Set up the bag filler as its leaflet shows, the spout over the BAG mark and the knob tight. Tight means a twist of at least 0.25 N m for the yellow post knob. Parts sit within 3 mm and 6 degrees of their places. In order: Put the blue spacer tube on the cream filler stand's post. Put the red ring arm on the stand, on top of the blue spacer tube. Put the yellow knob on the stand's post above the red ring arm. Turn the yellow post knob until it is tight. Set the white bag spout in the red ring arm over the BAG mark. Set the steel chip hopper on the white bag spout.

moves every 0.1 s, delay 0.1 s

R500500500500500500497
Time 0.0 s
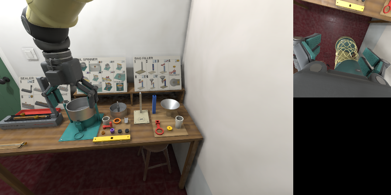C531 R440558340500600500600500499112e530458273

R504501507500497500500e510503514
R511504518500493500495e525508536
R519507531500489500500e532512546
R525509540500485501495e530514543
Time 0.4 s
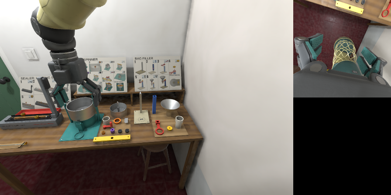C531 R443560345501600500600499506106e535460280

R526510543500483500500e527515539
R527510543500483500495
R527511544500483500500
R528511546501482500495
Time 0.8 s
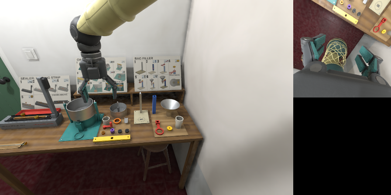C531 R454564363500600499595500530096e548466298

R528511545501482500500
R527510544501483500496e523522531
R527510544501483500500
R528511546501483500495
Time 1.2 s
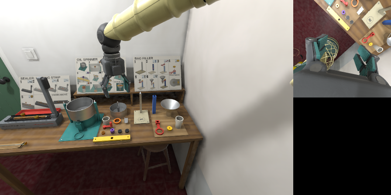C531 R466569383500600500584500554087e557475312

R528510545501483500500
R527510544500482499496e517525527
R527510544500482499500e516527526
R527512545501483500495e515527524
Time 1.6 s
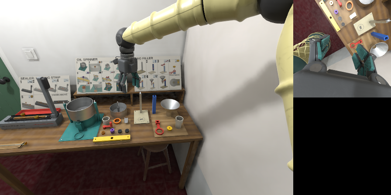C531 R478573402500600499567500574078e565486324

R527511545501483500500e513527523
R527510544501483500496e510526522
R527510544501483500500e508527521
R527510545501483500495e507528521
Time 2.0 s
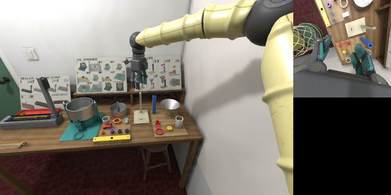C531 R490578422500600499546501589069e571498335

R527510545501483500500
R527511545501482500495
R526511545501482500500
R526511545501483500496
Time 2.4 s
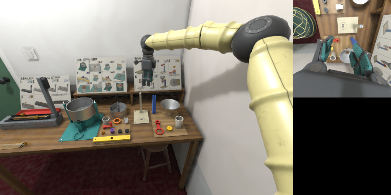C531 R502583441500600499521501598059e573510344

R526514544501483500500e493533519
R525519541501484499500e492536519
R520529534502487499500
R512539523502491500500
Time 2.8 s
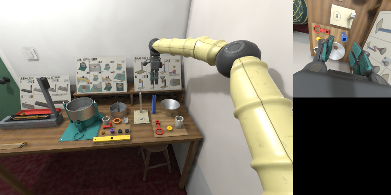C531 R513590459500600499497501600055e570525352

R506540512501495500500
R501533504
R499519501
R498507499
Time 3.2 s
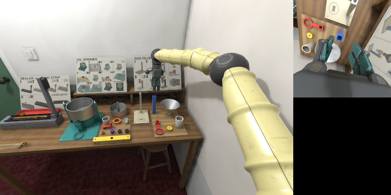C531 R516606464500600499490501599055e569535357

hold
hold
R500499500
hold
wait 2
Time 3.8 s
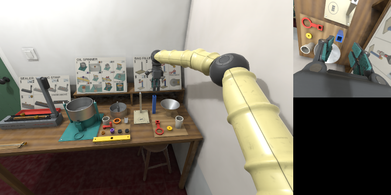C531 R516607464500600500490500600055e569536357

hold
R497508496
R496517493500500499497
R496524493e506507501
R496526495500501500496
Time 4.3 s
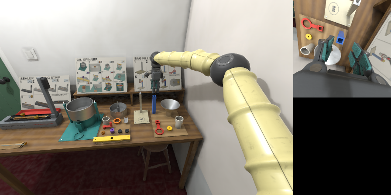C531 R515610463501600500490500600055e570536357

R498529496
R499527498500500500500
R500523499
R500518500
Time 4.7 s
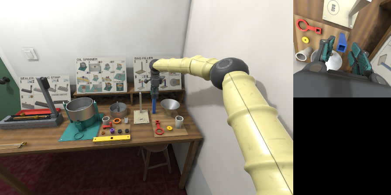C531 R514622461501600500491501600051e571540358

R500510500
hold
hold
R499500499500500500460
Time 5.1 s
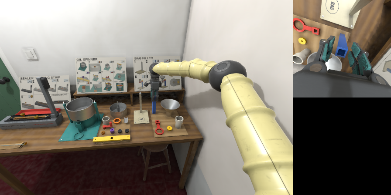C531 R514627461501600500491500600051e571542359

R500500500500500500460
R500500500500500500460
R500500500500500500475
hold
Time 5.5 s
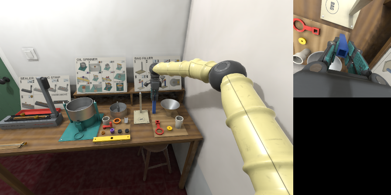C531 R514627461501600500491500600026e571542359

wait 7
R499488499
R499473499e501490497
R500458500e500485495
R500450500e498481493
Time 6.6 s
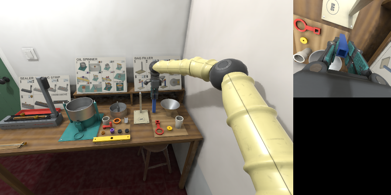C531 R514622461501600500491500600026e571540358

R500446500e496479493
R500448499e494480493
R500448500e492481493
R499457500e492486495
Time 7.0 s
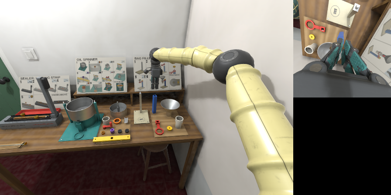C531 R514600461501600500491500600000e570531355

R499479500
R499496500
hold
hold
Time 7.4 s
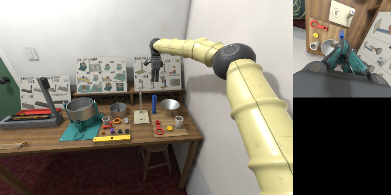C531 R514589461501600500491500600000e568528354

hold
R500501499500509500514
R500504500500520500520
R500506500500530500500
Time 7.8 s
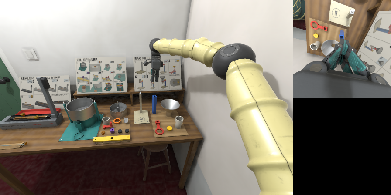C531 R514589461501600500496500600000e568527354

R500508500500537500519
R501511499500539500500e498497499
R500514499500540500515e499499500
R500517500500540500500e498500500
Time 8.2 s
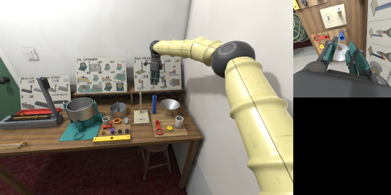C531 R514593461501600500545500589034e567526353

R500521500500540500510e497501501
R500530500500535500500e497505502
R500537499500527500500e498508504
R500534499500515500500e501510505
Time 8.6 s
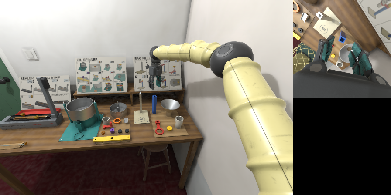C531 R514602461501600500586500551054e566527354

R500524500500505500500
R500512500
hold
hold
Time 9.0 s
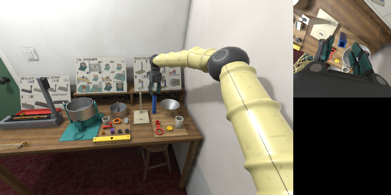C531 R514613461501600500592500539054e565530355

hold
R500508500
R501517499500500500497
R501523499
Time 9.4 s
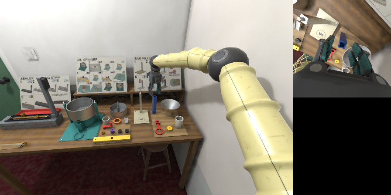C531 R515616461501600500592499539054e566531356

R501524500
R500521500
R500516500
R500510499
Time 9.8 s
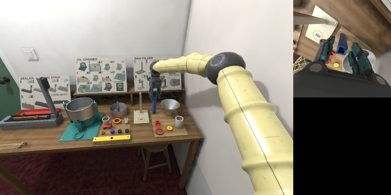C531 R515625461501600500592500539051e566534357

hold
hold
R500499500500500499460
R500499500500500499460
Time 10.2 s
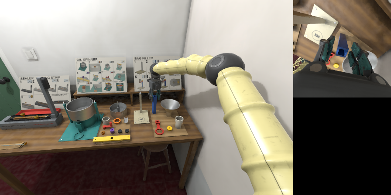C531 R515627461501600500592499539051e566535357

R499500500500500500460
R500500499500500500470
hold
R500500500
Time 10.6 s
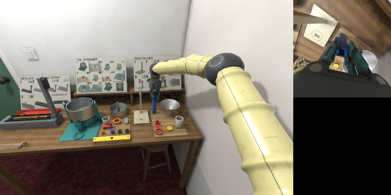C531 R515627461502600500592499539026e565535357

hold
hold
hold
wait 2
R500487500
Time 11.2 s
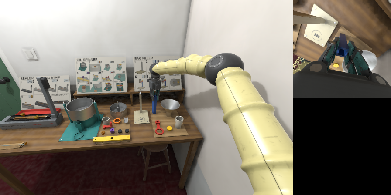C531 R515627461502600499592499539026e565535357

R500472500e503489495
R500457499e503484493
R500450499500501500500
R499447500500502500500
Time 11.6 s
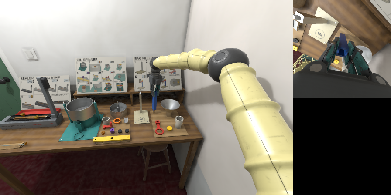C531 R515614461501600500592499539026e566531356

R499447500500502500500
R499448500500502500500
R499447500500503500500e493485493
R492449500500505500500e487489495
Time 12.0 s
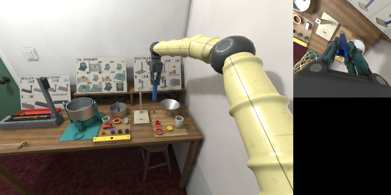C531 R515591461501600500593499536026e564522352

R483451500500507500500e478491497
R469461500500509499500e468497499
R459472500500511499500
R452486500500512500500
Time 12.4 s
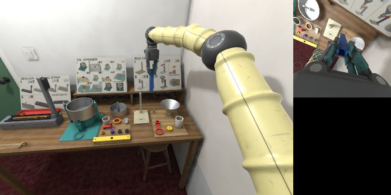C531 R505572461501600500597499525026e555519350

R452497499500512500500
R464506499500509500500
R479511500500505500500
R493509500
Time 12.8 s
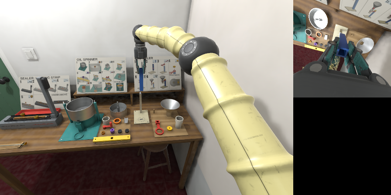C531 R488572460502600500599498510026e539523351

R498505500
hold
hold
hold
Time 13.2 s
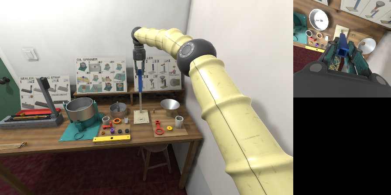C531 R487574460501600500600499509026e537524352

R500503500
R499507499500499500500
R499508499
R499507500500499500500
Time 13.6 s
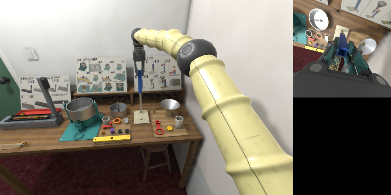C531 R487576460501600500600499510026e537524352

R500507499
R500508499
R500507500
R500507500
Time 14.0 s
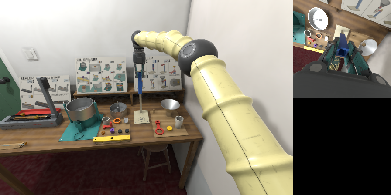C531 R487579460501600500599499510026e538524352

hold
hold
R500499499
hold
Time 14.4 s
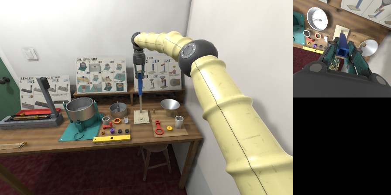C531 R487581460501600500599499510026e538525352

R500501500
R500512500
R499524500
R499536500e508509505
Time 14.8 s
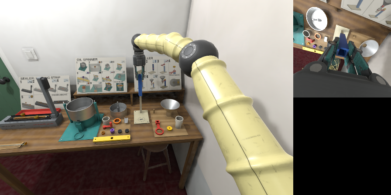C531 R487584460502600500599498510026e539525352

R500542499e511512507
R500545499
R500545499
R499544499
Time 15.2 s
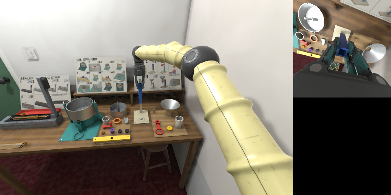C531 R487602460501600500599499510026e542529355

R499545499
R499539499
R499531499
R499522499e503511504
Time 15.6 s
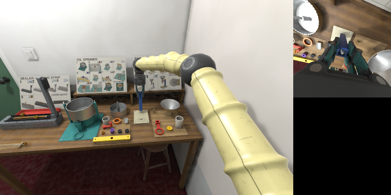C531 R487620460501600500599499510026e543536357

R499514499500500500520
R499507499
hold
hold
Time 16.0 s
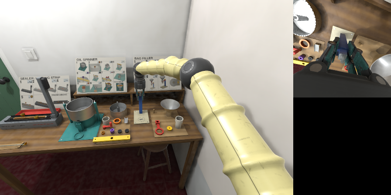C531 R487626460501600500599499510026e543540359

R500499499
hold
hold
hold
